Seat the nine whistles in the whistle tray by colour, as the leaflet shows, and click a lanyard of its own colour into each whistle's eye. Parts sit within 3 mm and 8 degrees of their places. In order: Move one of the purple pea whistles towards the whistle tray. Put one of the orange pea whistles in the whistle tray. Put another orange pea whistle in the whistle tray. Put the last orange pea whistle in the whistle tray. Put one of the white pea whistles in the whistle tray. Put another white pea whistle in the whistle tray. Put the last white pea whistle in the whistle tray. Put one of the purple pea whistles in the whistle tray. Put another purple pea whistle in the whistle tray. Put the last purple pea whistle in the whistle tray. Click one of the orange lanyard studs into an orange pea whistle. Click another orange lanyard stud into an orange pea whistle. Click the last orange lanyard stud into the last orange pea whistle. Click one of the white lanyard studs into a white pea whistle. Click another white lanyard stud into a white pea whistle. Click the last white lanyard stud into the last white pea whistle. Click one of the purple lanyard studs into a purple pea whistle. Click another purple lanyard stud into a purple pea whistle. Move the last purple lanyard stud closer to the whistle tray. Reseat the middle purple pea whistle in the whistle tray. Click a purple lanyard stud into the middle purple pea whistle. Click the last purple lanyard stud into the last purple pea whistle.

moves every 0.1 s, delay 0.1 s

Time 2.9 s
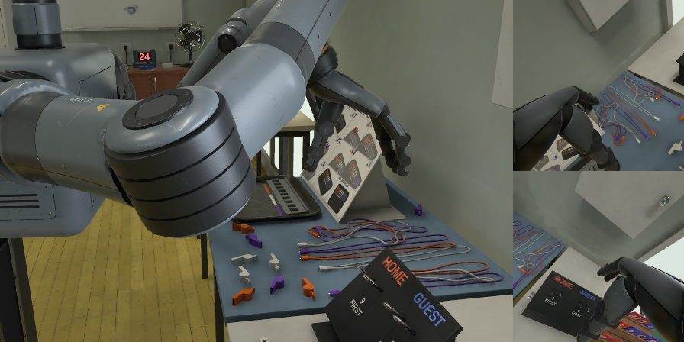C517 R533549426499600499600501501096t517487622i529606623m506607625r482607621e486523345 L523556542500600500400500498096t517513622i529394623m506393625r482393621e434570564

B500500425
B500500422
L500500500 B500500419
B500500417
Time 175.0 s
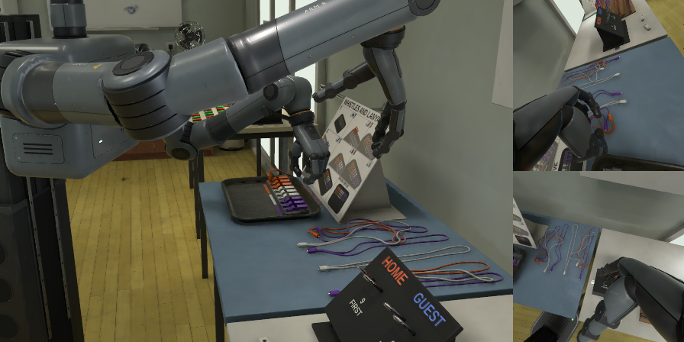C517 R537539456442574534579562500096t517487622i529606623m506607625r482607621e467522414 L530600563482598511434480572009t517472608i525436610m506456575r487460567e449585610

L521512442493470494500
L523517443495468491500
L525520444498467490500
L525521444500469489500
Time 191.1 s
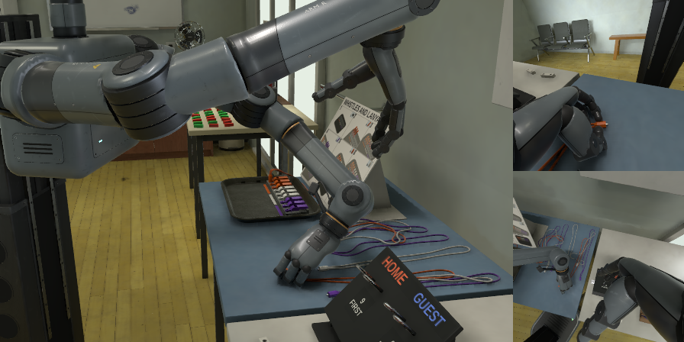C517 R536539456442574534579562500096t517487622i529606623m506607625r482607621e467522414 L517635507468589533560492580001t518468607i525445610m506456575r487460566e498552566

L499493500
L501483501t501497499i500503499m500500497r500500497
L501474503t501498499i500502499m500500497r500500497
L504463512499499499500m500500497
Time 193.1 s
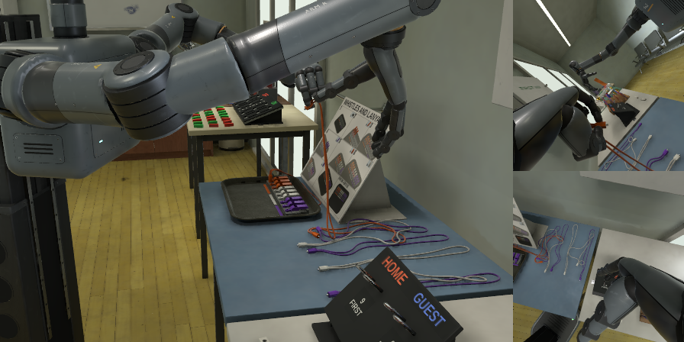C517 R537539456442574534579562500096t517487622i529606623m506607625r482607621e467522414 L534554571518583448507552585000t517467608i525446609m506455566r487458559e443505635

L484523554502477487500
L494527556506479488500
L500528558510480489500
L503525557513481491500
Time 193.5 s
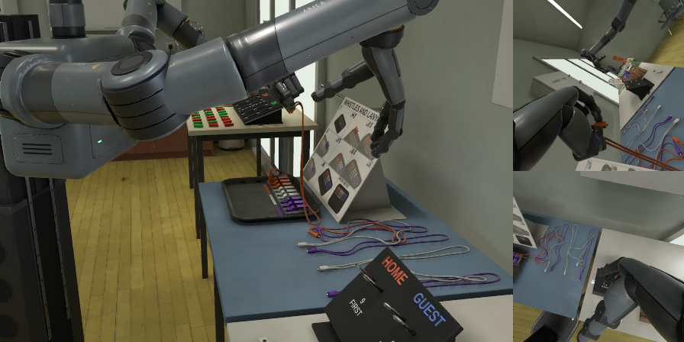C517 R536539456442574534579562500096t517487622i529606623m506607625r482607621e467522414 L525562597555574462487553584000t517467608i525446609m506455566r487458559e423494631

L504524556514483492500
L503528554513485493500
L501533552512486494500
L497540548513486494500
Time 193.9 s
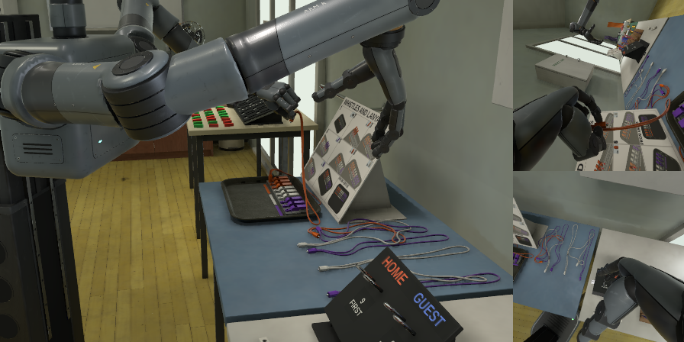C517 R536539456442574534579562500096t517487622i529606623m506607625r482607621e467522414 L527573622571570492471540587000t517467608i525446609m506455566r487458559e420495631

L492546541512486493500
L485552532511486493500
L480555522511487493500
L477557515510488494500e533517507
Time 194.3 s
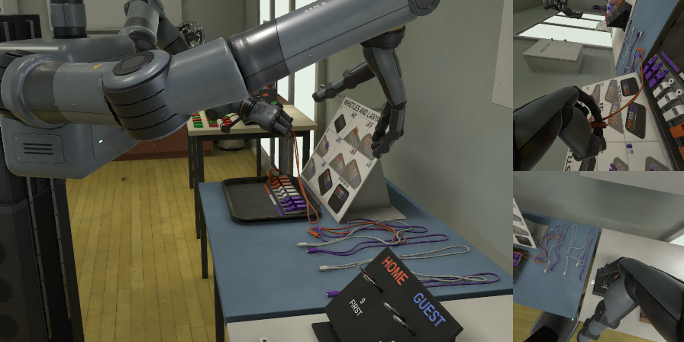C517 R537539456442574534579562500096t517487622i529606623m506607625r482607621e467522414 L524592642577562518456529585000t517467608i525446609m506455566r487458559e424500634

L476558511508488494500e545523506
L481552507505490495500
L487542503503493496500
L493527500502496497500
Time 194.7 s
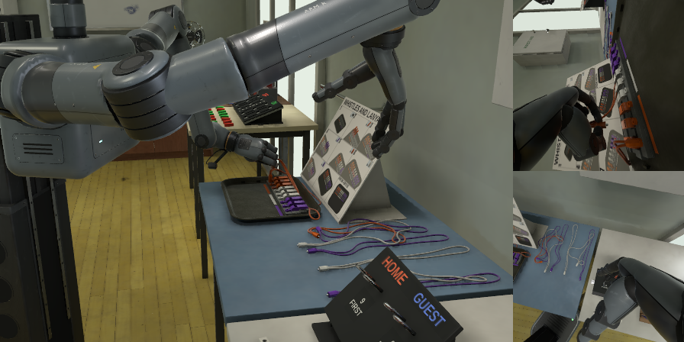C517 R537539456442574534579562500096t517487622i529606623m506607625r482607621e467522414 L514616648577552537445525580000t517467608i525446609m506455566r487458559e440510637

L497514499
L499505499r500500499
L500501499t501498499i500503499r500501500
Lm500501501r500501501
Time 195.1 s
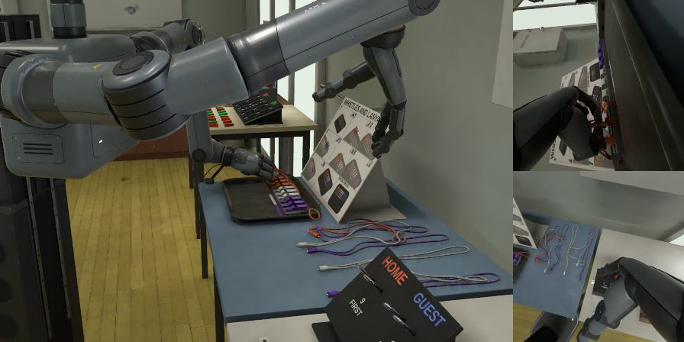C517 R536539456442574534579562500096t517487622i529606623m506607625r482607621e467522414 L512624648577549540443525578000t517467608i525446609m506455566r487458558e447517637

Lm500501502r500501502
Lr500500502
hold
hold
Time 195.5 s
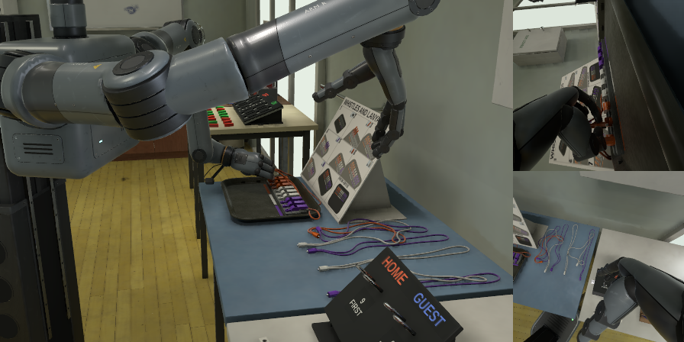C517 R537539456442574534579562500096t517487622i529606623m506607625r482607621e467522414 L512624648577549540443525578000t517468608i524447609m506456567r487459560e447517637

hold
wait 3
L501499499
L502499498
L503499497499499499500
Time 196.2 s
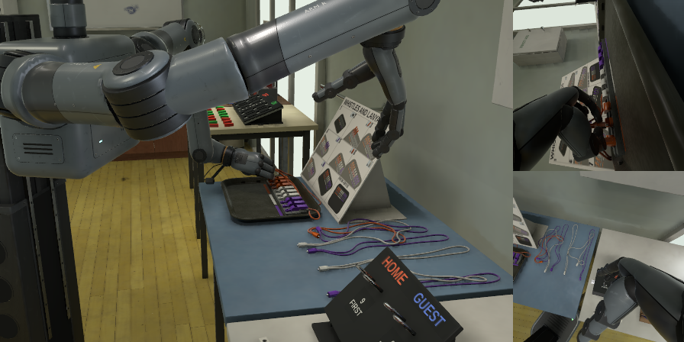C517 R537539456442574534579562500096t517487622i529606623m506607625r482607621e467522414 L513624648577549540443525578000t517468608i524447609m506456568r487458560e447517637

L504499497499498498500
L503501497
L501503498
L500504500
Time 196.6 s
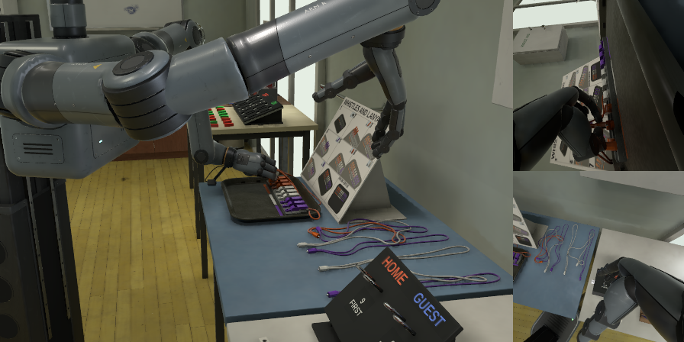C517 R537539456442574534579562500096t517487622i529606623m506607625r482607621e467522414 L514624646578548541442527577000t517468608i524447609m506456568r487458560e447518637

L500504500
L500504500
L499504500
L499504500
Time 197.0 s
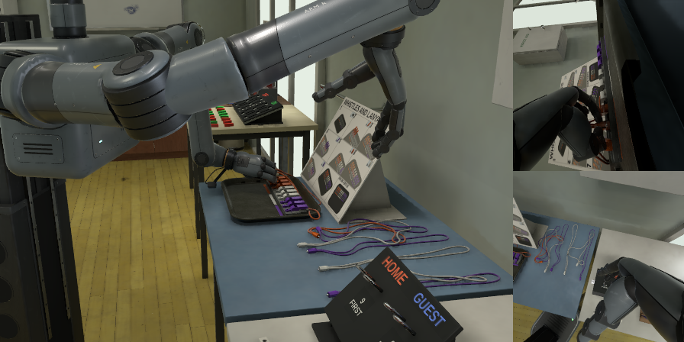C517 R536539456442574534579562500096t517487622i529606623m506607625r482607621e467522414 L514625646578548541442527577000t517468608i524447609m506456568r487458560e449519637

hold
L499502500
L498502500
Lt501497499i500503498m500500501
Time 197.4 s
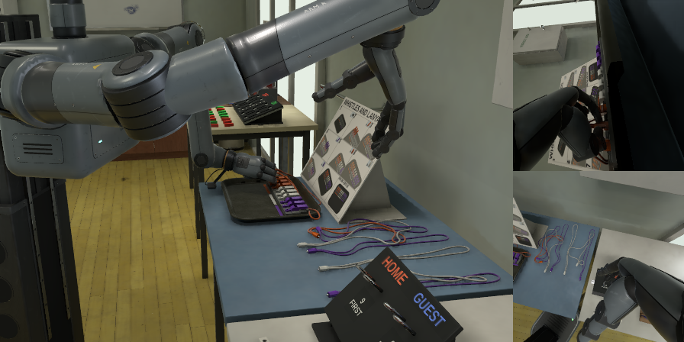C517 R536539456442574534579562500096t517487622i529606623m506607625r482607621e467522414 L514626646578548541442527577000t517468608i525446609m506456568r487458560e449520637

L499501500i500504497m500499500
L500499500499499501500t501496499m500500499r500500499
L500497500499499502500m500500498r500500498
L500496500t501497499i500503498r500500499
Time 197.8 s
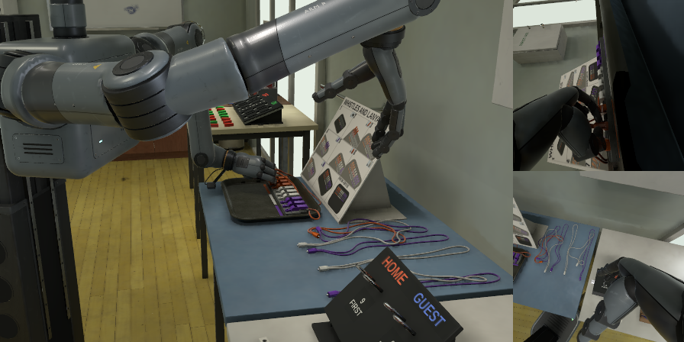C517 R537539456442574534579562500096t517487622i529606623m506607625r482607621e467522414 L514626646577549542441527576000t517468608i525446609m506456567r487458560e449520637

Lm500500501
Lr500500501
hold
Lm500500501r500500502
hold
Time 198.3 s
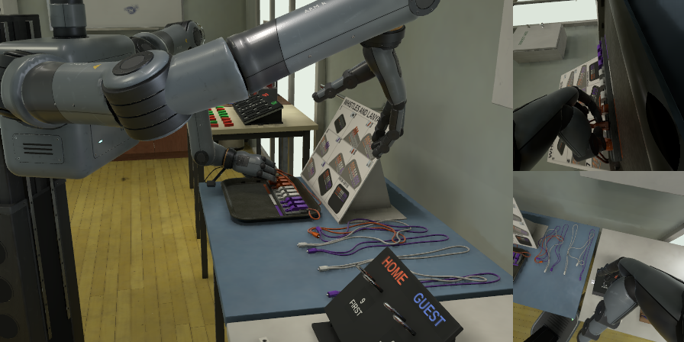C517 R537539456442574534579562500096t517487622i529606623m506607625r482607621e467522414 L514625646576550541441527576000t517468608i525446609m506456568r487458560e448518637

L500500500
hold
Lt501498499i500502498
L500501500t500499500i500501500
L500502500t500501500i500499500
L500502500t500502500i500499500
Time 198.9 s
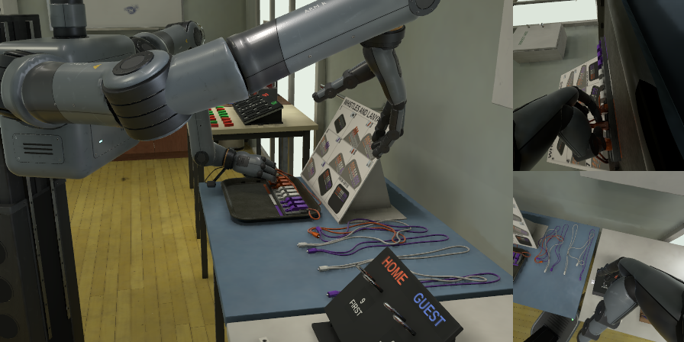C517 R537539456442574534579562500096t517487622i529606623m506607625r482607621e467522414 L514626646576550541441527576000t516468608i525446609m506456568r487458561e448519637

Lt500503500i500498500
Lt500503500i500497500
L499499499t500505500i501493500m500500501r500500501
L497495498t501503500i501492500m500500504r500501503
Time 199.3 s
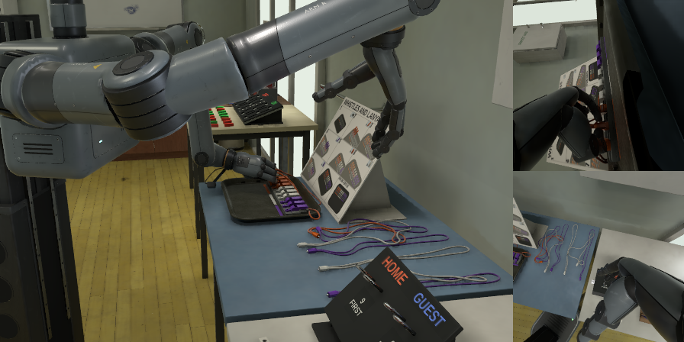C517 R537539456442574534579562500096t517487622i529606623m506607625r482607621e467522414 L514626646576549541441527576004t516470608i525444609m506456568r487458561e449519637

L496490496t501500500m500500505r500501504
L498480493498501504500m500500505r500501504
L502473487496502508500
L514471473494505513500
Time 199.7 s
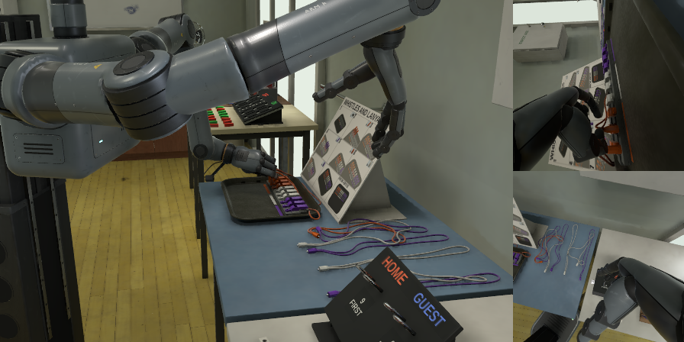C517 R537539456442574534579562500096t517487622i529606623m506607625r482607621e467522414 L513622645575552541441526576009t517472608i525437609m506456573r487459565e444514637

L527473460491507517500r500500501
L532471455490509518500
L531469457491509518500
L527469464492507516500
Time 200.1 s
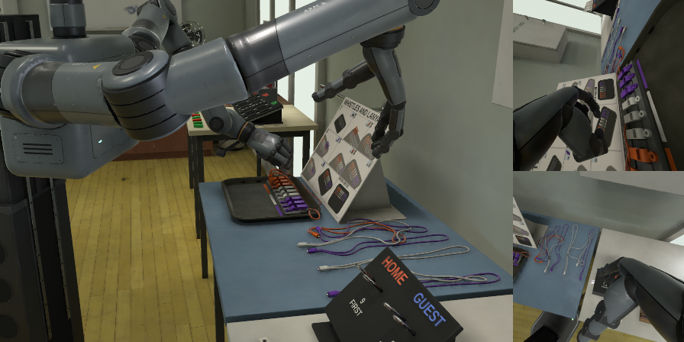C517 R536539456442574534579562500096t517487622i529606623m506607625r482607621e467522414 L522610629564572527443522579009t517472608i525436609m506456574r487460567e432502635

L523470469493505514500
L519473474495502511500
L516476478495500509500
L514477478495499508500
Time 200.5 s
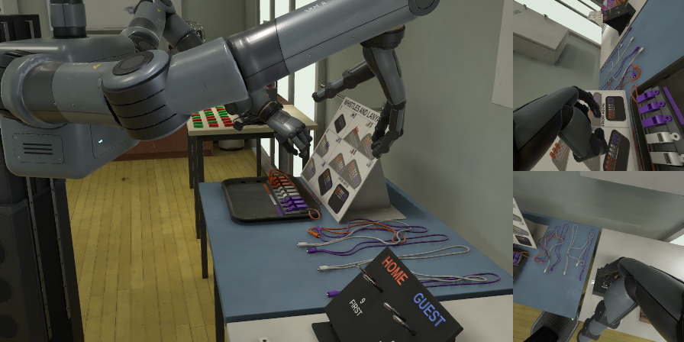C517 R536539456442574534579562500096t517487622i529606623m506607625r482607621e467522414 L533596614548587515444517581009t517471608i525436609m506456574r487460567e430499634

L511478477495497508500
L510476475495494508500
L509475473495490509500
L508475467493484510500
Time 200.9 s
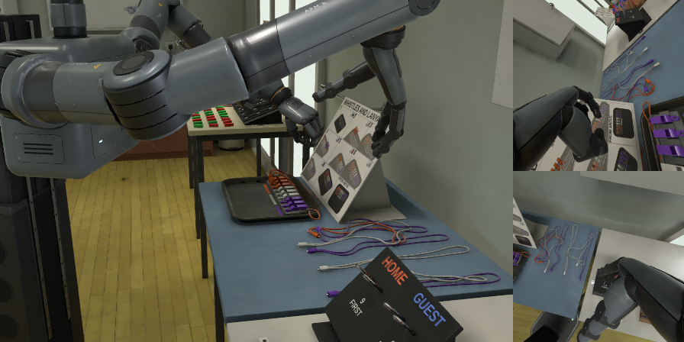C517 R537539456442574534579562500096t517487622i529606623m506607625r482607621e467522414 L537586603535593512436514576009t517471608i525436609m506456574r487460567e434494632

L508477462492477510500
L506486463492472510500e509502500
L503498467493469508500e511521511
L502509472494468506500
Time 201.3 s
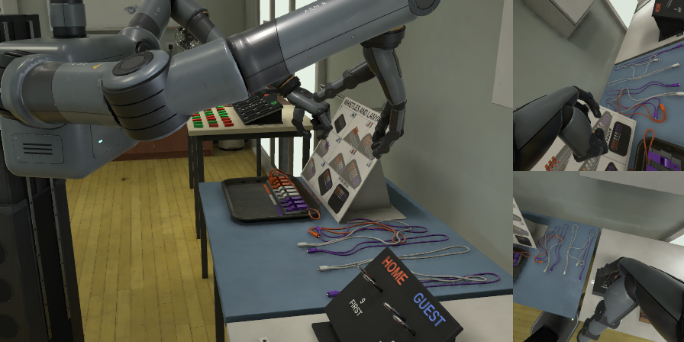C517 R536539456442574534579562500096t517487622i529606623m506607625r482607621e467522414 L539579588516598510412510546009t517471608i525436609m506456574r487460567e438490628

L501517476494469504500
L500525478494468503500
L499531478494468502500
L497539478495467501500
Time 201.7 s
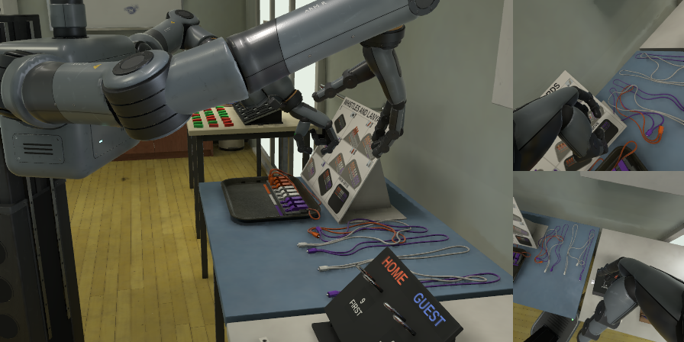C517 R536539456442574534579562500096t517487622i529606623m506607625r482607621e467522414 L539588577506600505400506497009t517471608i525436609m506456574r487460567e447512636

L496546477496467501500
L495551475496467500500e529576475
L494554474496468499500e524567468
L494551476497472498500e517556467
